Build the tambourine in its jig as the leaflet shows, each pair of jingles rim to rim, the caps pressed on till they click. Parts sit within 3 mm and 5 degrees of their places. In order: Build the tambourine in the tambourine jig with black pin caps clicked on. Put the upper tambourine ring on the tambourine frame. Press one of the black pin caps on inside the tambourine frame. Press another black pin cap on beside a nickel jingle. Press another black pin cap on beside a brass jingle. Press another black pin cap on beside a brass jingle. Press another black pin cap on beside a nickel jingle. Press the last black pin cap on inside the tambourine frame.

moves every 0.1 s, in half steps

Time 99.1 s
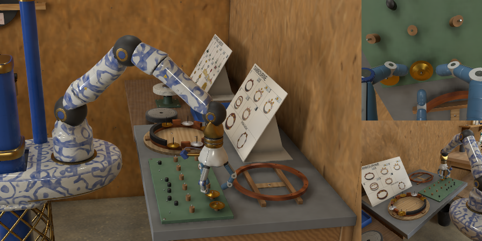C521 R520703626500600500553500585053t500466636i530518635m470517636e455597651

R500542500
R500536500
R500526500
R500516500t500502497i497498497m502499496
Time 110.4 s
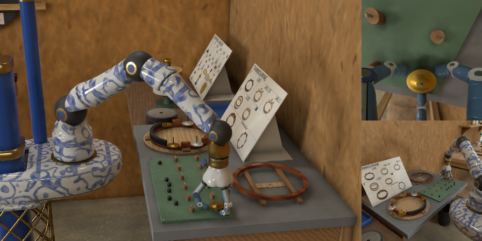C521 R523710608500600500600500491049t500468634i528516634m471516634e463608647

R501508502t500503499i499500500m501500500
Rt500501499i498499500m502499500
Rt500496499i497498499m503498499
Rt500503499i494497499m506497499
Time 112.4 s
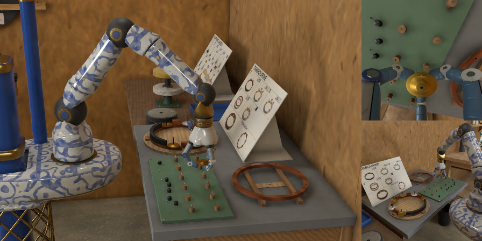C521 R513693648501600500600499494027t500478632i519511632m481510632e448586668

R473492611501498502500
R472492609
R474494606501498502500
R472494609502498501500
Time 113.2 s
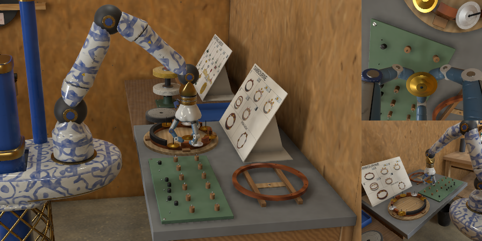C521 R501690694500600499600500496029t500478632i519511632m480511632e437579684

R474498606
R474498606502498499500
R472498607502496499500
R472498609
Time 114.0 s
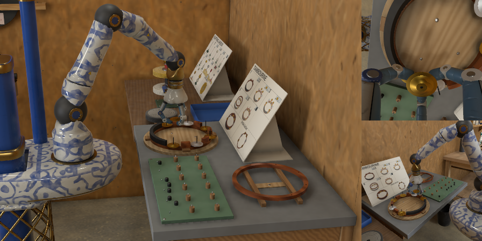C521 R489690739500600500600500499029t500478632i519511632m480511632e435581699

R472502609500498500500
R472504609500496500500
R472504607
R475502602502498499500
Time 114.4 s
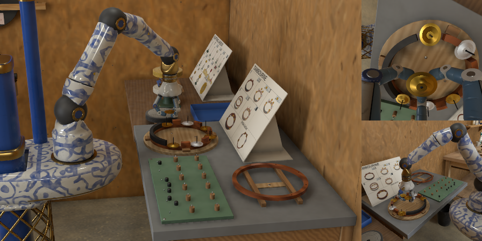C521 R483691762500600499600500501029t500478632i519511632m480511632e436585709

R477502595
R480502573502498499500
R487502548
R494500523
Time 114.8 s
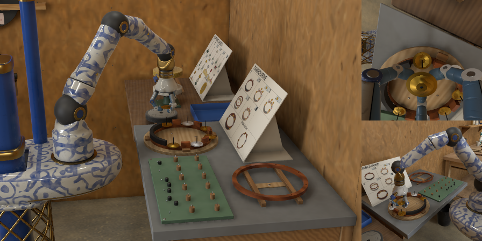C521 R480691775500600499600500502029t500478632i519511632m480511632e437590718

hold
hold
R499500498502500499500
hold
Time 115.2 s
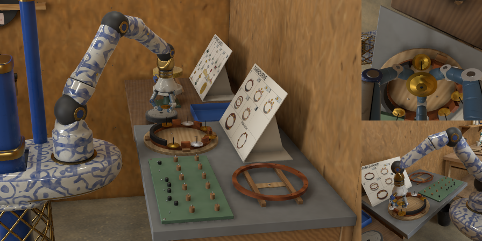C521 R480691776500600500600500502029t500478632i519511632m480511632e437590718

hold
R500516500
R500534500
R501546502
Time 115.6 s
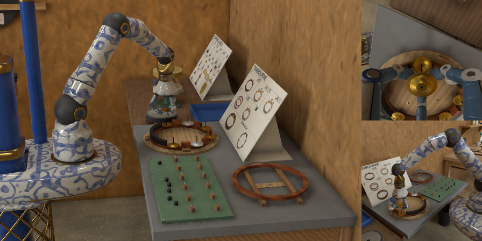C521 R480696776500600500600500502029t500478632i519511632m480511632e438591719

R500546500
R500536500
R500526500
R499518498
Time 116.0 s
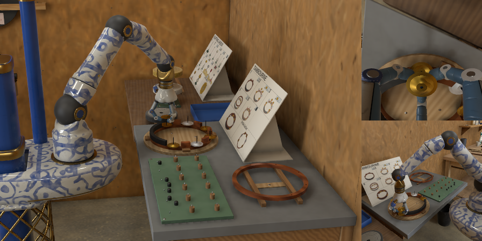C521 R480703776500600500600500502029t500478632i519511632m480511632e440594721

R499516498
R499516498
R502514499t500499500
R502508499t500497501i503502501m498501501
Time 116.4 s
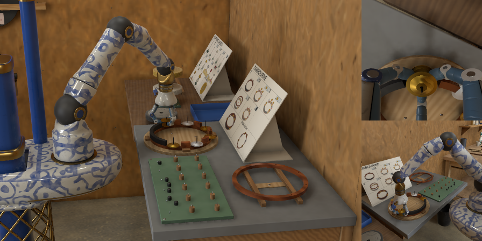C521 R480706776500600500600500502029t500477633i519511632m480511632e441595722

Rt500492502i507504502m493504502
R500502500t500490502i510506503m491505503
R500502500t500492502m492505503
Rt500495501
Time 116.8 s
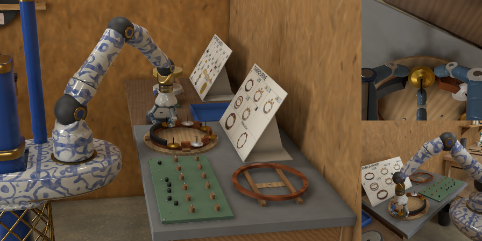C521 R480707776500600500600500502050t500467635i528516635m471517635e441595723

Rt500498500
hold
hold
R500484500
R500466500
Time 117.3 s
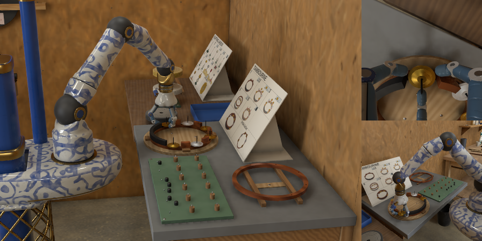C521 R480706776500600500600500502052t500466635i529517635m470517636e441595722

R500444500
R499432498
R499438498
R500454500
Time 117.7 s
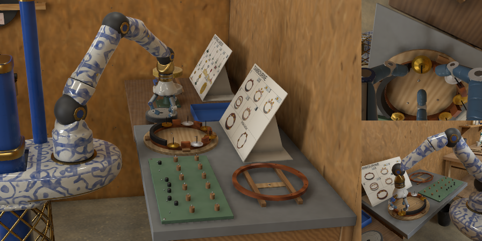C521 R480693775501600500600499502052t500466635i529517635m470517636e437590718

R501476502
hold
hold
hold
Rt500498502i502501502m498501501
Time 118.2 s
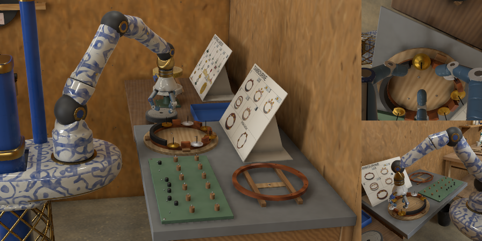C521 R480690776500600500600500502053t500466635i529517635m470517636e437590718

Rt500487509i511506508m489506508
Rt500473512i526515512m474515512
Rt500461509i531518509m469518509
Rt500470503i527515503m474515503
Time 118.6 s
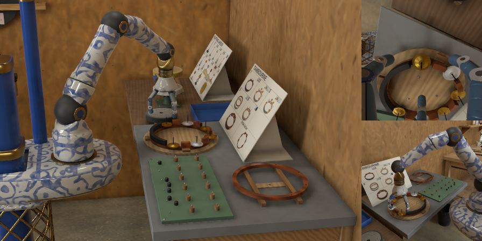C521 R480690776500600500600500502120t500431648i558533648m442534648e437590718

Rt500483500i518510499m483510499
Rt500492498
Rt500495499m496502499
hold
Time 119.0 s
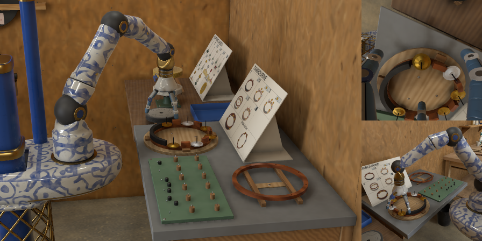C521 R480690776500600500600500502142t500418647i571541647m429541647e437590718

Rt500499500
R503498491t500511500i495497500m505497500
R510498478500498500500t500513500i490495500m510494500
R522498456500496500500t500511500i490495500m510494500
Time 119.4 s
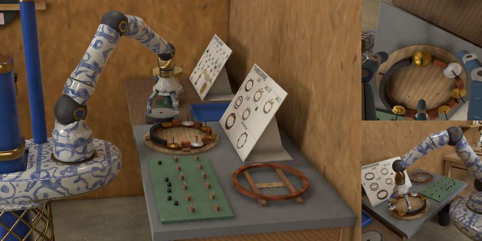C521 R481690772500600500600500503129t500429647i563537647m437536647e437589716

R533498429500494500500t500507499i491495499m509495499
R542498410500494500500t500506500i491494500m509495500
R547496400498492501500t500505500i490494500m510494500
R548498397498492501500t500505500i490494500m510494500
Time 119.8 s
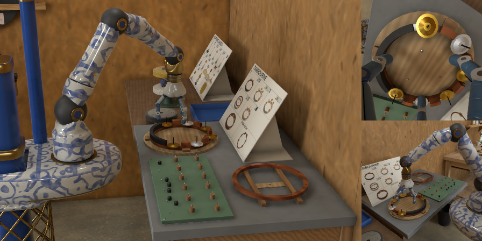C521 R490690754500600500600500508106t500436647i552530647m449530647e438585708

R548498397498492501500t500506500i490494500m510494500
R548498397500492500500t500507500i490494500m510494500
R548500397500492500500t500508500i490494500m510494500
R550502397498492501500t500509500i490494500m510494500
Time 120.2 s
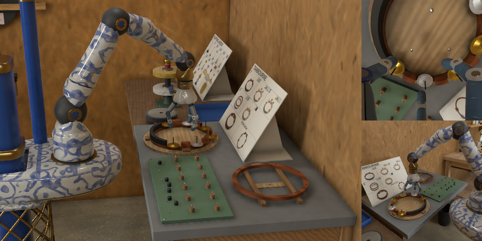C521 R500690732500600501599500514081t500446647i540523647m461523647e440583698

R549502399498492501500t500509500i489494500m510494500
R547504400498492501500t500508500i489494500m511494500
R548504397499492498500t500511500i489494500m511494500
R548504397499492498500t500512500i495497500m505497500
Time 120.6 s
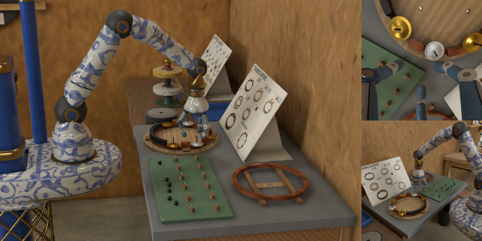C521 R511690711500600501598500520054t500458647i527516647m473516647e445584691

R548506397498492501500t500512500i496498500m504498500
R548508397498492501500t500512500
R548508397500492500500t500506498i490494497m510494497
R548508397499492498500t500502500i499499500m501499500
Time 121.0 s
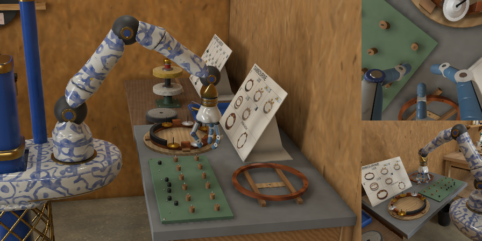C521 R521692689499600501597500526036t500470646i521512646m479512646e451587683

R546508398498492499500t500502500
R547510400498492499500
R547510400499492498500
R548512397499492498500
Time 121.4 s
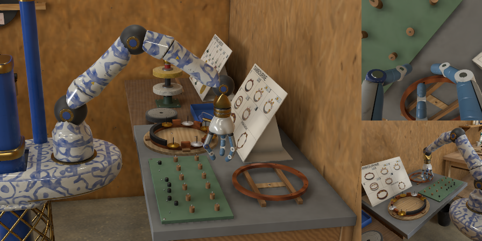C521 R531694668500600500595500532039t500472646i524513647m476513647e458593674

R546514398500492500500
R547514400500492500500
R544512405499494498500
R536510420498494499500
